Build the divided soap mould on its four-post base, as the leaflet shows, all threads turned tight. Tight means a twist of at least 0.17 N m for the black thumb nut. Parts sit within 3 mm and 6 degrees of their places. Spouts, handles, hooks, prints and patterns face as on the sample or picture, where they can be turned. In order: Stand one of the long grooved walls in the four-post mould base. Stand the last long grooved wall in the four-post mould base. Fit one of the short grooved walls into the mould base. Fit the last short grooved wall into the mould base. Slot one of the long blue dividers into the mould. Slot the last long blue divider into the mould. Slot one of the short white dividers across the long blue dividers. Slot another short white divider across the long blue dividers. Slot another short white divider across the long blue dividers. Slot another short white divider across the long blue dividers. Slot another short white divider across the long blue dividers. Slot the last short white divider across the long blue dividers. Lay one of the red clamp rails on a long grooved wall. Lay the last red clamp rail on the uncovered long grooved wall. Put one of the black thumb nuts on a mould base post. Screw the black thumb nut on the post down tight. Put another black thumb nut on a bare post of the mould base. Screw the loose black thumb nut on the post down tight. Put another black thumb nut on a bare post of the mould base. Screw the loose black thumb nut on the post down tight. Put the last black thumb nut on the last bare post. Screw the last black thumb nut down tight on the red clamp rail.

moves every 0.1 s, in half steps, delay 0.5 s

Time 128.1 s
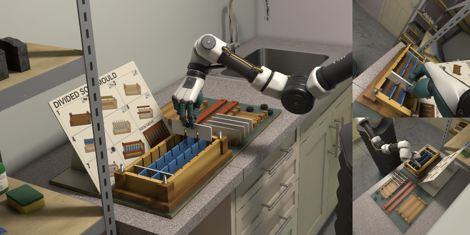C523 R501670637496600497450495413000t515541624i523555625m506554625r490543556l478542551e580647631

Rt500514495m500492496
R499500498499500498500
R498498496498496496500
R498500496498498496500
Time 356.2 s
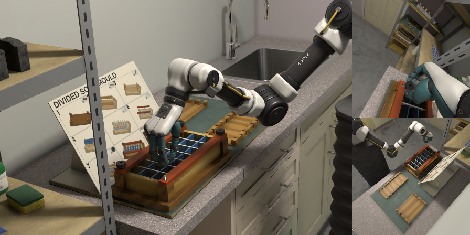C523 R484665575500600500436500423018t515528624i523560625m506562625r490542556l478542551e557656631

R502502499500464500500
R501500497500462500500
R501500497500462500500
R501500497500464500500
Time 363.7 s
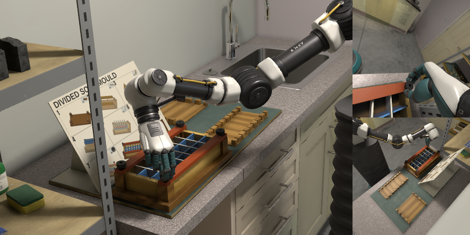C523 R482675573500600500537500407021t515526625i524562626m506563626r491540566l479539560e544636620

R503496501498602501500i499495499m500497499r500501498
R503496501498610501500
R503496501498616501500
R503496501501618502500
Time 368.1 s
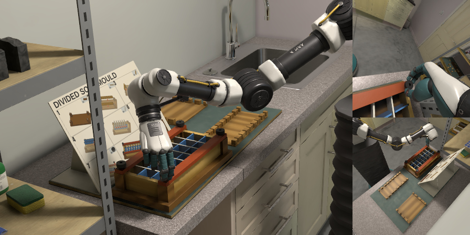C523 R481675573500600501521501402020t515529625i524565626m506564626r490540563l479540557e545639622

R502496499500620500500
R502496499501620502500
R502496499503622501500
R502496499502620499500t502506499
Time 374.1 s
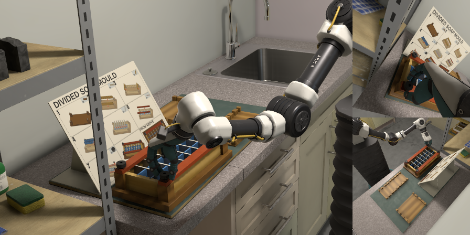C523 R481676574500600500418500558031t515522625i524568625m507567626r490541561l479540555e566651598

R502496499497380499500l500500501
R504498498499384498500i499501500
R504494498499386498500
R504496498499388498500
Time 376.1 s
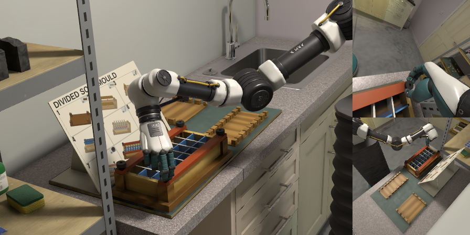C523 R481676573500600501522501402020t515528625i524563625m507564625r490540563l479539557e545639622

R502496499501620502500
R503496501501622502500
R501498502500618500500
R501498502500618500500
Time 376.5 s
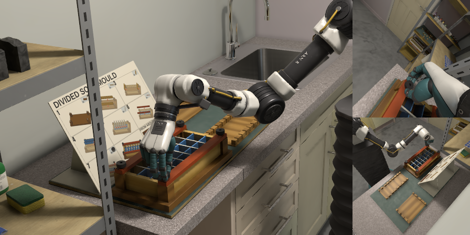C523 R481676573500600501452501412020t515529625i524563625m507564626r490541561l479540555e555653632

R503496501502620499500
R503496501503620501500
R503496501503618501500
R503496503503604501500
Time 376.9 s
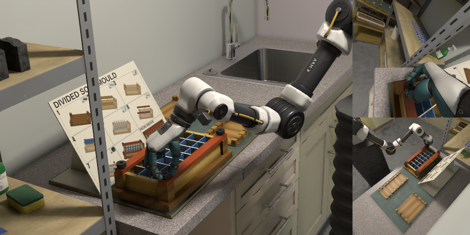C523 R481676573500600500403500477020t515529625i524563625m507564626r490541561l479540555e566661619

R503496503501588502500t501505499i499499500
R503496503501548502500t500502500i500499500m500499500
R503496503500506500500t500499500i500501500m500501500
R503496503500466500500t500497500i500503500m500503500
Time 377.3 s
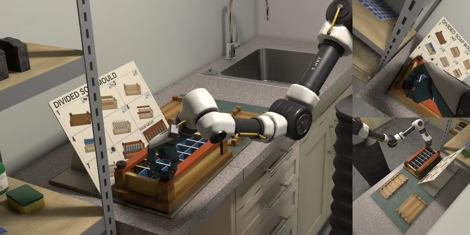C523 R481676573500600500417500556020t515528625i524562625m507564626r490541561l479540555e568654602

R503498501500440500500t500495500i500505500m500505500
R503498501500414500500i500506500m500505500r500500502l500500502
R502496499500394500500l500499502
R502496499500384500500t500501500r500499503l501499503
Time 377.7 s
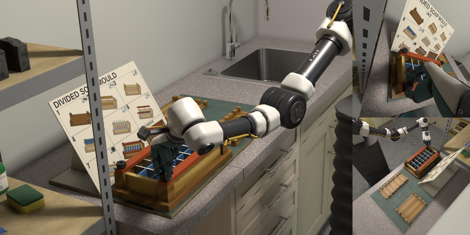C523 R481676573499600501453499588021t515527625i524562625m507564626r490541561l479540555e561641593

R504496498500380500500r500500502
R504496498500380500500r500500502l500500502
R504496498500382500500r500500502l500500501
R504496498500380500500
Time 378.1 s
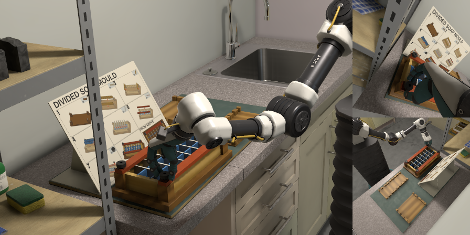C523 R481676574500600500424500566030t515523625i524567625m507568626r490541561l478540556e566651598

R504496498499380498500
R504496498499382498500
R502494499497386499500
R502496499497388499500
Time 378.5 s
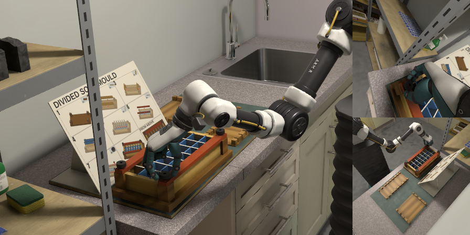C523 R481676574500600501402500479031t515524625i524569625m507569626r490540565l479539559e568660614

R502494499499390498500t500503499i500499500m500498499
R504494498499400498500t500507499i500495500m500494499
R504494498499416498500m500495500
R506494499499442498500i500495500m500496500
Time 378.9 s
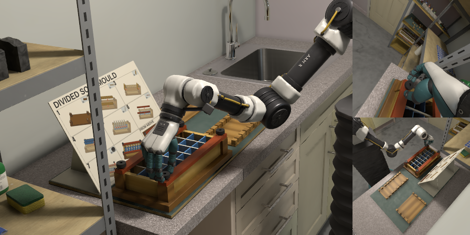C523 R481676573499600502440501420031t515524625i524569625m507569626r490540566l479539559e558657630

R506494499500472500500t499498500m500496500
Ri499500500m500495500
Rt500504499i499498499m500499499r500500499
Rt500506499r500500497l500500498
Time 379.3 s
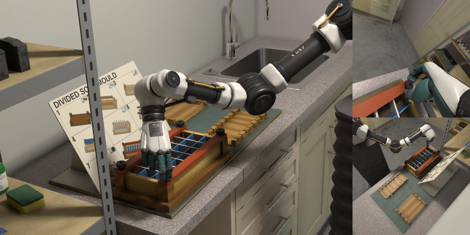C523 R481676573500600501519501402023t515528624i524567625m507566625r490540566l479539559e547644626

R503496503500508500500m500499499
R503496501500536500500t500504499r500500497l501500497
R503496501500566500500r500501498l501501498
R505496502498588501500r500501498
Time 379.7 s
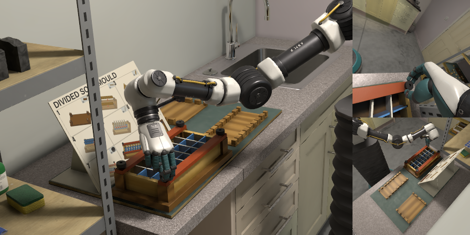C523 R481676573500600500537501407022t515526624i524565626m507562626r490540566l479539559e544636620

R504496500499602503500l500501499
R503496501500610500500
R502496499500614500500
R502496499500614500500
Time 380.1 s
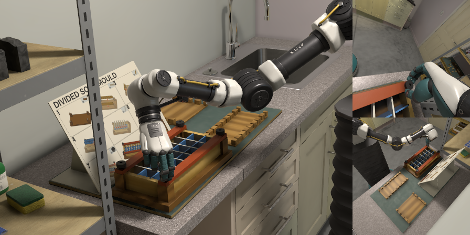C523 R481676573500600501528501404021t515528624i523564625m507564625r490540563l479539557e545639622

R504496498501616502500
R503496501501614502500
R503496501501616502500
R503496501500614500500
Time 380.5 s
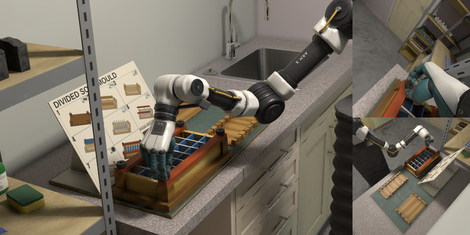C523 R481676573500600501453501412021t514529624i524565625m507564626r490541561l479540555e555653632

R503496501502612499500
R503496501503602501500
R503496501503584501500t501503500
Rt501501500i500499500m500499500
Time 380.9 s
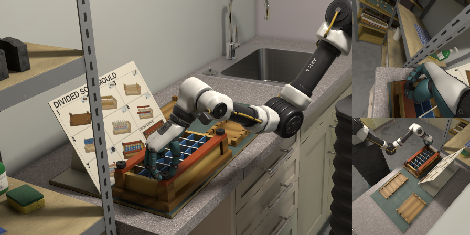C523 R481676573500600500407500463021t515529624i524565625m507564625r490541561l479540555e566661621

R503496501500500500500t500499500i500502500m500502500
R503496501500464500500t500497500i500504500m500504500
R503496501500440500500i500505500m500505500
R502496499500416500500i500503500m500503500
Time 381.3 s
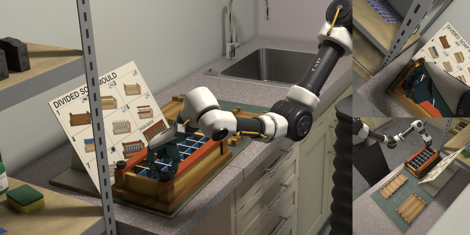C523 R481676574500600500410500544020t515528624i523564625m507563625r490541561l479540555e568656604

R504496498500396500500m500503500r500500502l500500501
R504496498500388500500i500501500l500499502
R504496498500386500500l500499503
R502496499500386500500r500500502
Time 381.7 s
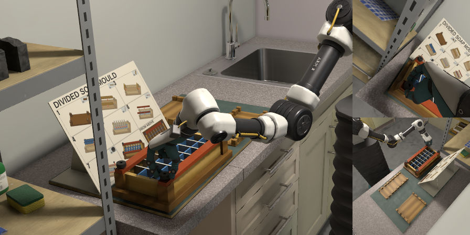C523 R481676574500600500409500541025t514526624i523566625m507565625r490541561l479540555e568655602

R504496498500386500500r500500502l500500502
R504494498497386499500
R504494498497386499500t501500500r500500502
R503494501499386498500
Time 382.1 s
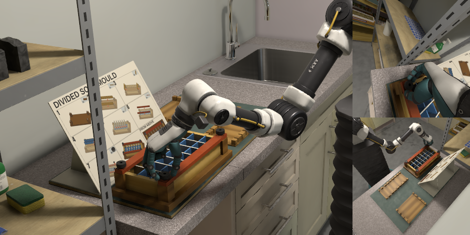C523 R481676574500600501402500480029t514525624i523569625m507569625r490541563l479540556e567661616

R504496498499392498500t501505500i500496500m500495500
R504494498499404498500t500505500
R505494498497422499500t500505500i500496500m500495500
R506494499498454501500t500504500i500496500m500495500
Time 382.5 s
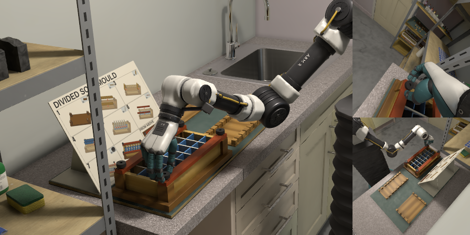C523 R481676573499600502445501417030t514524624i523569625m507569625r490541565l478539559e558656630

R504494500500480500500t499500500i500496500m500495500
Ri500496500m499500500
Rt500505499i500499500m499498499
Rt500507498r500500497l501500498
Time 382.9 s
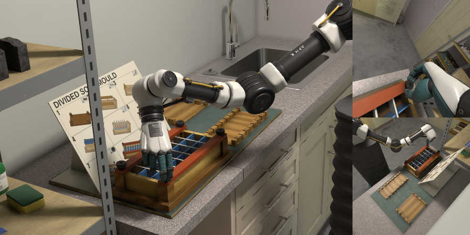C523 R481676573500600501516501401023t515528624i523567625m507566625r490541566l478539559e547642625

Rt500508498m500497499
R503496501500504500500t500506499i500498499l501500497
R504496500501528502500m500496499r500500497
R504496500501558502500l500500498
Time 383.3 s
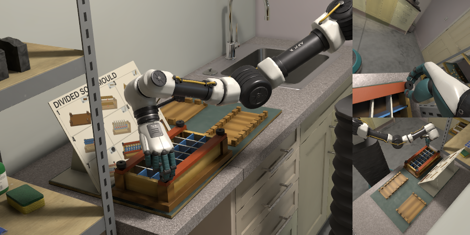C523 R481676573500600500537500407021t515527625i524564626m507563626r490541566l478539559e544636620

R505496502500586500500
R503496501498600501500
R504496500498608501500
R504496500498612501500
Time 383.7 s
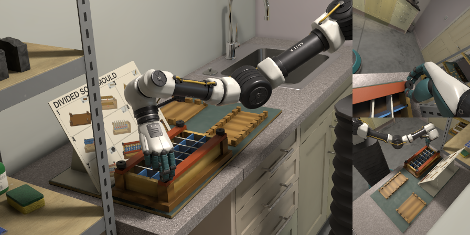C523 R481676573500600501534500406020t515529625i524564625m506563626r490541563l479540557e544636620

R502498499500614500500
R502498499500616500500
R502496499501616502500
R503496501503614501500
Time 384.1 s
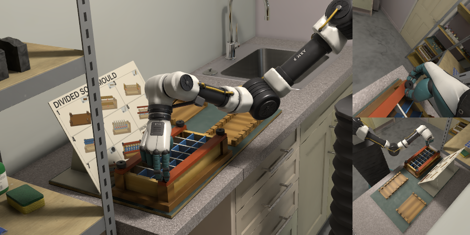C523 R481676573500600501475501403020t515529625i524564625m506563626r490541561l479540555e551650630

R503496501502614499500
R503496501502614499500
R503496501503604501500
R503496501503588501500t501505499i499498500m500498499
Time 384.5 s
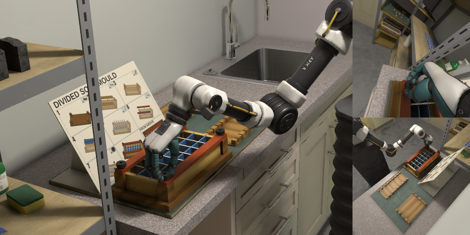C523 R481676573500600500419500442020t515529625i524564625m506563626r490541561l479540555e563660626

R503496501501550502500t500502500i500499500m500499500
R503496501501508502500t500499500i500501500m500501500
R503496501500470500500t500498500i500503500m500503500
R503496501500444500500t500496500i500506500m500505500
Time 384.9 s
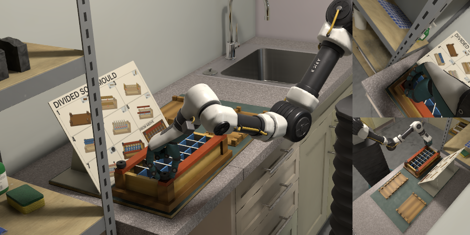C523 R481676573500600500404500527020t515529625i524564625m506562626r490541561l479540555e569659608

R503496501500420500500t500496499m500507500r500500502l500500502
R503496501500400500500i500503500
R504496498500390500500t500499499l500499502
R504496498500386500500r500500502l500500502
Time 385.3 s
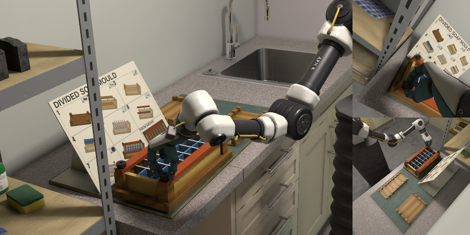C523 R481676573499600500415499553021t515527625i524564625m506563626r490541561l479540555e568654601

R503496497500384500500t500501500
R504496498499386498500m500499499r500500502l500500502
R504496498499384498500
R504494498497384499500
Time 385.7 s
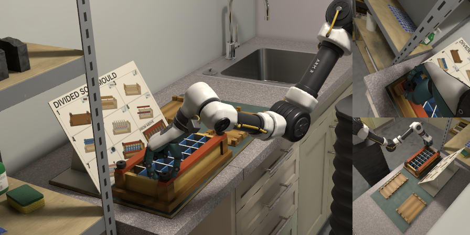C523 R481676574500600501400500495032t515523624i524570625m506570626r491540563l479539557e569660611

R504494498497388499500
R504494498499390498500t500502500i500498500m500498500
R504494498499402498500t500504500i500495500m500496500
R504494498497416499500t500504500
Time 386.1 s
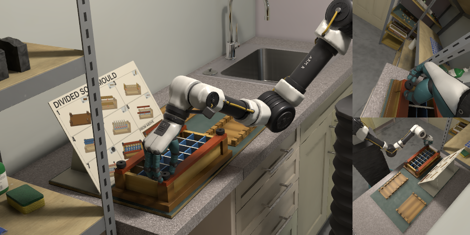C523 R481676574500600502434501425031t515524624i524570625m506570625r491540565l478539559e561659627

R504494500497446499500t500504500i500495500m500496500
R505494502500476500500t500504500i500495500m500496500
Rt499499500i500495500m500496500
Rt499501500i499498500m501500500
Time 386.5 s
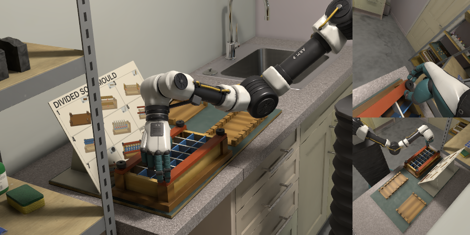C523 R481676573500600501505501400029t515525624i524569625m506568625r491540565l478539560e550647629

Rt500505499i499498499m500499499r500500499l501500499
R503496501500502500500t501509498i499496498m500497498r499500498l501501498
R504496500500506500500t501515496i499492497m499493497r500500497l501500497
R504496500500516500500t502521493i498488496m500490496r500500497
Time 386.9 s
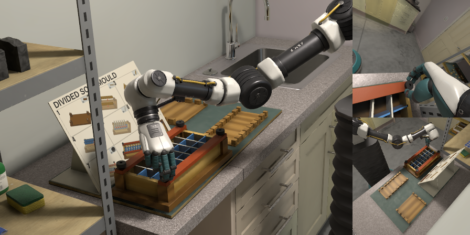C523 R481676573500600500537500407021t516528624i524564626m506564625r491540565l478539560e544636620

R504498500501536502500t502521493r500500497l500500498
R504498500501558502500t503522493i498488496m500490496r500500497l500500498
R504500500500584500500r500500497l501501498
R503502501498602501500r500500497l501501498
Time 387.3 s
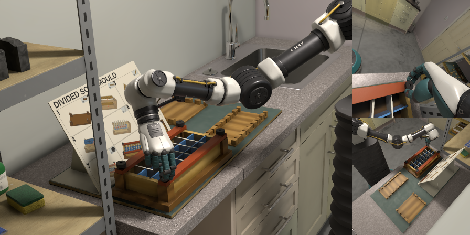C523 R481676573500600500536500407020t515529624i524563625m506564625r490540564l479539558e544636620

R503502501498612501500l500501498
R502504499500614500500r500501498l500500498
R502504499500618500500
R502502499501616502500r499501498l500501498
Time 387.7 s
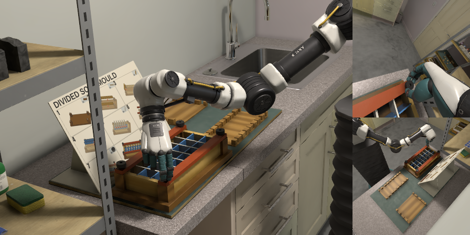C523 R481676573500600501514501401018t515530624i524563625m507563624r490540561l479539556e547644626

R503502501503616501500
R501502502502614499500
R501502502502602499500r500502499
R503502501503584501500
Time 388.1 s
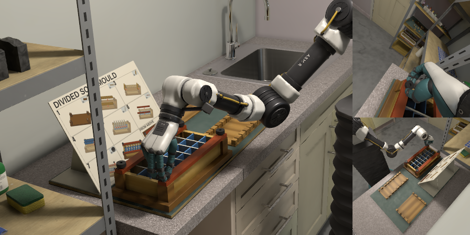C523 R481676573500600500435500424017t515530624i524562625m506563624r491541558l479540553e558657631

R503502501503550501500
hold
hold
R502502504504502498500
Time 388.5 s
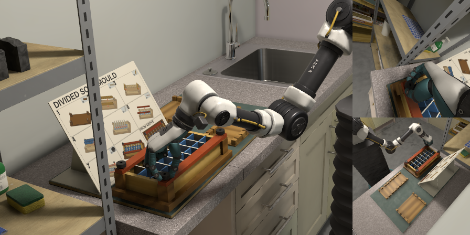C523 R481676573500600499401500483017t515530624i524562625m506562624r490541556l478541551e568661616

R503502503504514498500
R503502503502534499500
R503502503501568497500
R503502503501596497500
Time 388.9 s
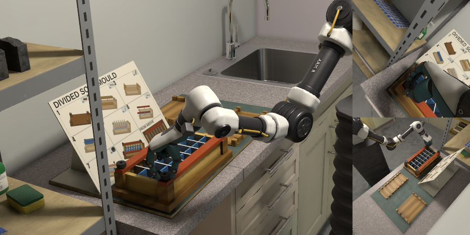C523 R481676573499600499403499522017t513530624i524562625m506562624r490543556l478541551e569659607

R503502503502600499500t506522492
R503502503502588499500
R504502505502554499500t511522492i498491497
R507500506t514523492
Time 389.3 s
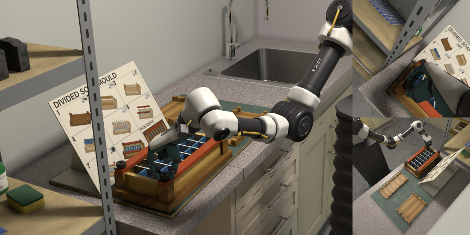C523 R481676573499600500405499532017t513530624i524562625m507562624r490543556l478541551e569657605

hold
Rt516523492
hold
Rt508512497i499496499m499495498
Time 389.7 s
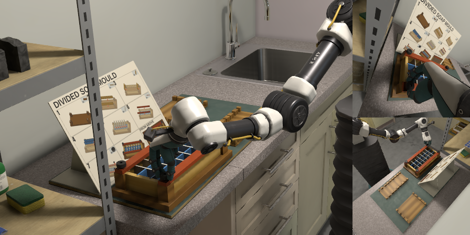C523 R481677573499600499447500585016t507530623i524560624m507563624r490543556l478541551e563645595

R506496504t499500500i500499500m500499500
R505494502t499498500i500502500m500502500
R505492502t499496500i500504500m500504500
R505488502t502492500i500511500m500510500r500499502l500499501
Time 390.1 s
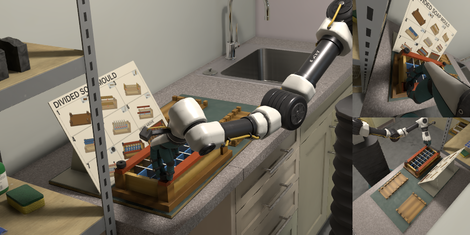C523 R481677573499600499450500587017t509530623i524560625m507563624r490543556l478541551e562643593

R504482500t505492500i499511500m500508500r500497503l501497503
R504478500502498499500t506495501m500505501r500498506l500498505
R504476500502492499500t504499501r500499504
R505476502500482500500t502501500l500500502
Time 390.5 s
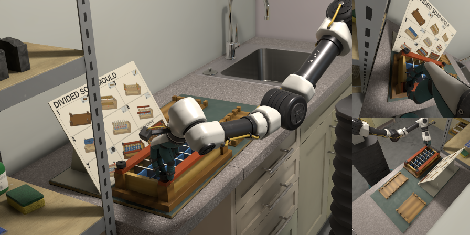C523 R481676573499600500450500587019t508528624i525561625m507563625r490543556l478541551e562643593

R506476504500472500500t501501500r500500502l501500502
R507476506500466500500m499501500
R511474504500464500500r500500502
R512470503500462500500t501500500r500500502l500500502
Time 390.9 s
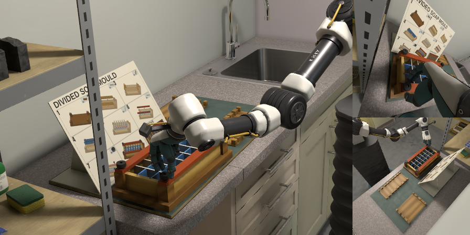C523 R481673574500600501450499586038t513519624i524573625m507573625r490540560l478539555e562642593

R514466502500462500500r500500502
R515464500500462500500r500500502
R517462499500462500500l500500501
R518462501500464500500r500500501
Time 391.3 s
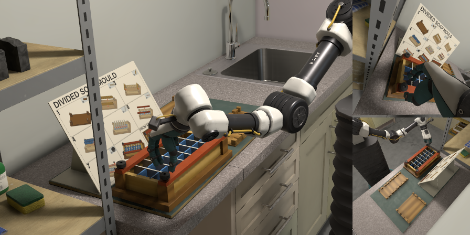C523 R482669574500600500433500575037t514520624i524573625m506573626r490541563l479539557e564646595

R518460501500464500500
R518462501500462500500
R517462499500462500500
R515468500500468500500
